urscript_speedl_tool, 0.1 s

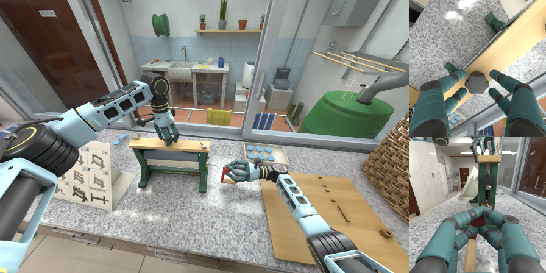R 110 525 379, -100 0 8, 8 -1 100, 0, tips 20 3 127, 19 8 132, -19 5 129, -19 -6 129. L -153 373 429, 1 100 0, -64 1 77, 40, tips 18 28 131, 19 -28 131, -19 -28 131, -19 28 131. Base. Camera 633, 0 65 76, 100 0 0

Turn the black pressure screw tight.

speedl(in_tool([0.000, 0.000, 0.000, 0.00, 0.00, 0.00]), a=5) # right
rq_move(255) # right
set_thumb([0.000, 0.000, 0.000]) # right
set_index([0.000, 0.000, 0.000]) # right
set_middle([0.000, 0.000, 0.000]) # right
set_ring([0.000, 0.000, 0.000]) # right
speedl(in_tool([0.005, 0.001, 0.000, -0.02, 0.02, -2.15]), a=5) # left
rq_move(164) # left
set_thumb([0.000, 0.000, 0.000]) # left
set_index([0.000, 0.000, 0.000]) # left
set_middle([0.000, 0.000, 0.000]) # left
set_ring([0.000, 0.000, 0.000]) # left
set_base([0.000, 0.000, 0.00])
